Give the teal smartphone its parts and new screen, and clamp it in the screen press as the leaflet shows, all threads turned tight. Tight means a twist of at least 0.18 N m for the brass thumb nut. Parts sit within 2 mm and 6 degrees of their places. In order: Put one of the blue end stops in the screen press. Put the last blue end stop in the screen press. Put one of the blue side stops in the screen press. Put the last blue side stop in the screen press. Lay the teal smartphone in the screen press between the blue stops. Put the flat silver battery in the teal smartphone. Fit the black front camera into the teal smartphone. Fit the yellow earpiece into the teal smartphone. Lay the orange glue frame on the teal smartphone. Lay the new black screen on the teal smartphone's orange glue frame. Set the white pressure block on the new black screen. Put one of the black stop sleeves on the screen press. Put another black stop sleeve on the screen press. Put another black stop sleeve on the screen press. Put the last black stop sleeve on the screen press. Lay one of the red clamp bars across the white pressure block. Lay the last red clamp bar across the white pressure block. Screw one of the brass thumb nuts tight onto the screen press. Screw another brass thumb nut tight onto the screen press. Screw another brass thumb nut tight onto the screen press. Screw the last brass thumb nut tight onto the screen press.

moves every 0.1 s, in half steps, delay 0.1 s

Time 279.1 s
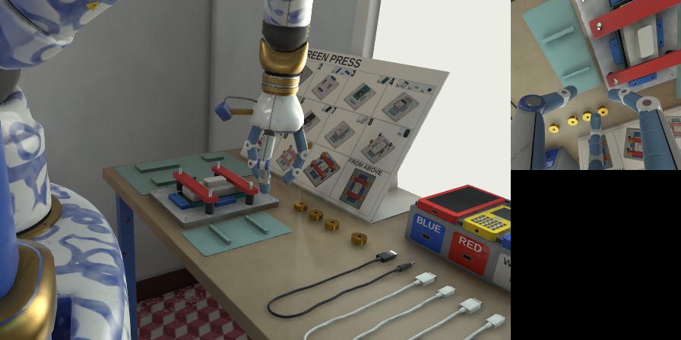C521 R512573433499600504523496597047t500462647i525514647m476514647e503471359

R532504482498462499500t500502499i497498499m503498499
R532506482498462499500t500507498i488494496m511493496
R533506484499462498500t500505500i499500500m500499500
R533506484499464498500t500507499i495497498m506497498
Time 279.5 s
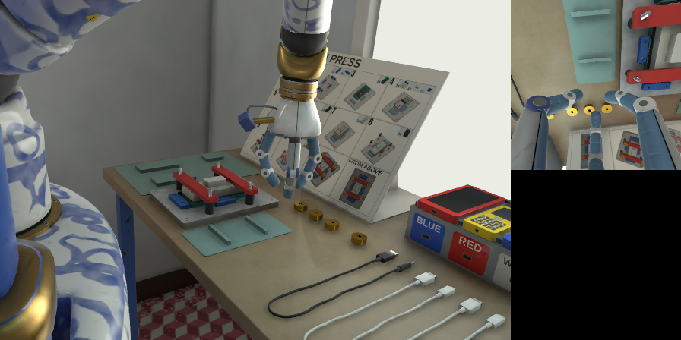C521 R520575429499600503495497600030t500471646i518510645m483510645e505476356

R533504484498464499500t500499501i505503502m495503502
R533504484498462499500t500500501
R533504484499462498500
R534506481500464500500t500501500
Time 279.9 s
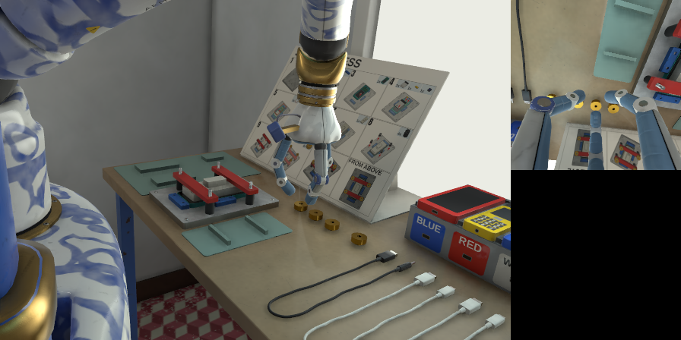C521 R527576425499600501467499595034t500474647i521512646m479512647e507480353

R536506481500464500500
R538506480499464498500
R540506479499464496500
R540506479499464498500
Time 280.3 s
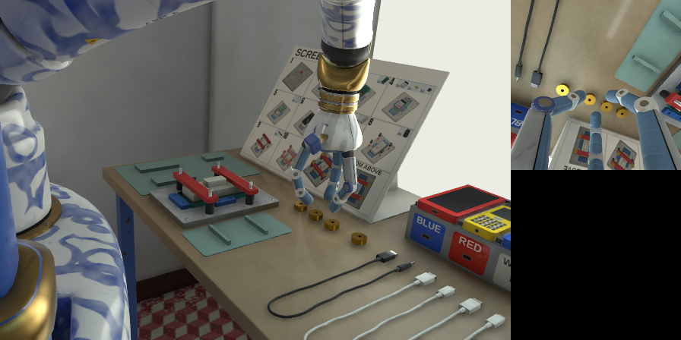C521 R535577421499600501443499582035t500475646i522513647m478512647e509485349

R542506479499466498500
R542506479499470498500
R538510480499474498500
R533512484499480498500
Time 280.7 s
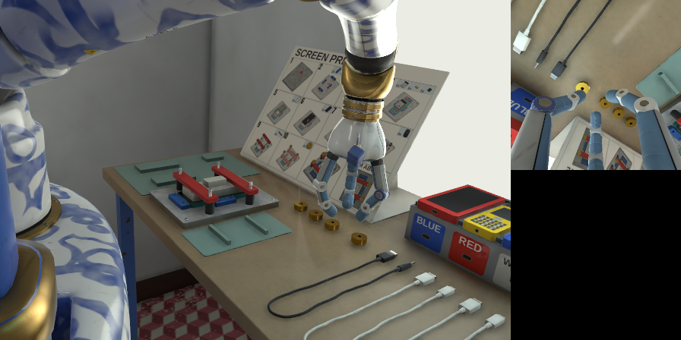C521 R544579417500600500425500566035t500475646i522513647m478512647e511489347

R524516489499488498500
R514520491500494500500
R507522496
R503520497
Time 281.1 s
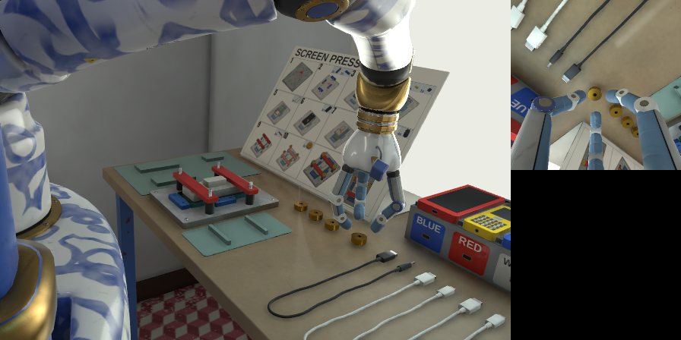C521 R548582414500600500420500560035t500475646i522513647m478512647e512493346

R500512500
R500506500
hold
R500502500
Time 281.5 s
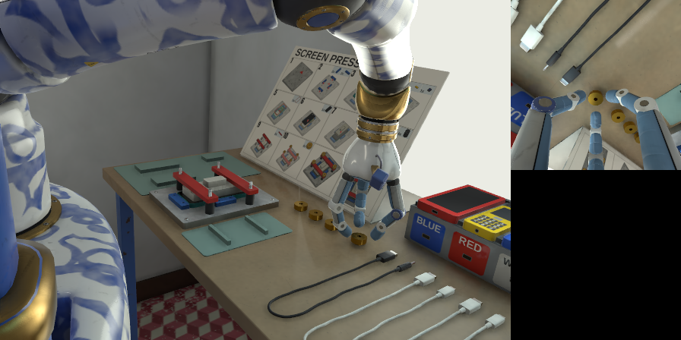C521 R548585414500600500420500560035t500475646i522513647m478512647e512494346

hold
hold
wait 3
R501508502
R501518502
